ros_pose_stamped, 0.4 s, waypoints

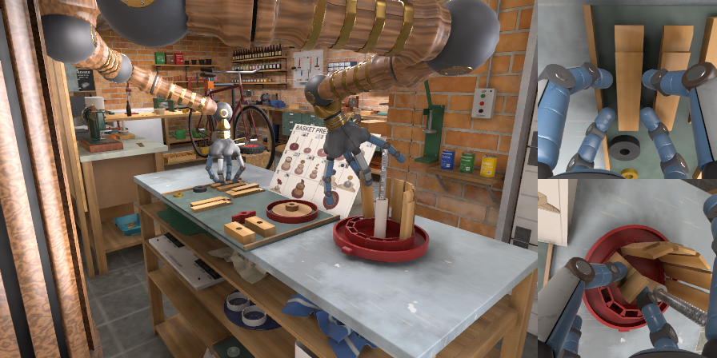R 712 -146 165, 41 -26 -87, -54 -84 -1, 8, tips 0 -14 178, 116 0 177, 0 14 178, -116 0 177. L 672 521 35, 0 0 -100, 67 -74 0, 56, tips 0 38 179, 38 0 179, 0 -37 179, -37 0 179. Base. Camera -117 -721 439, 61 74 -27, 77 -64 -2
right_pose: {position: {x: 0.7123, y: -0.1458, z: 0.1646}, orientation: {x: 0.929, y: -0.271, z: 0.241, w: 0.067}}
right_gripper: {position: 0.0083}
right_thumb: {thumb_x: 0.0000, thumb_y: -0.0142, thumb_z: 0.1782}
right_index: {index_x: 0.1160, index_y: -0.0001, index_z: 0.1771}
right_middle: {middle_x: 0.0004, middle_y: 0.0138, middle_z: 0.1783}
right_ring: {ring_x: -0.1155, ring_y: 0.0000, ring_z: 0.1767}
left_pose: {position: {x: 0.6722, y: 0.5214, z: 0.0354}, orientation: {x: 0.934, y: 0.358, z: 0.000, w: 0.002}}
left_gripper: {position: 0.0558}
left_thumb: {thumb_x: 0.0000, thumb_y: 0.0379, thumb_z: 0.1790}
left_index: {index_x: 0.0376, index_y: -0.0003, index_z: 0.1790}
left_middle: {middle_x: 0.0000, middle_y: -0.0375, middle_z: 0.1785}
left_ring: {ring_x: -0.0375, ring_y: 0.0001, ring_z: 0.1790}
base: {forward: 0.0000, left: 0.0000, turn_left: 0.000}

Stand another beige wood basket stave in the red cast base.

right_pose: {position: {x: 0.7147, y: -0.1469, z: 0.1601}, orientation: {x: 0.936, y: -0.274, z: 0.213, w: 0.058}}
right_gripper: {position: 0.0000}
right_thumb: {thumb_x: 0.0000, thumb_y: -0.0023, thumb_z: 0.1716}
right_index: {index_x: 0.1159, index_y: -0.0001, index_z: 0.1772}
right_middle: {middle_x: -0.0004, middle_y: -0.0040, middle_z: 0.1674}
right_ring: {ring_x: -0.1153, ring_y: 0.0000, ring_z: 0.1768}
left_pose: {position: {x: 0.6719, y: 0.5231, z: 0.0259}, orientation: {x: 0.935, y: 0.356, z: 0.000, w: 0.002}}
left_gripper: {position: 0.0343}
left_thumb: {thumb_x: 0.0000, thumb_y: 0.0254, thumb_z: 0.1790}
left_index: {index_x: 0.0250, index_y: 0.0000, index_z: 0.1786}
left_middle: {middle_x: 0.0002, middle_y: -0.0262, middle_z: 0.1791}
left_ring: {ring_x: -0.0257, ring_y: 0.0001, ring_z: 0.1790}
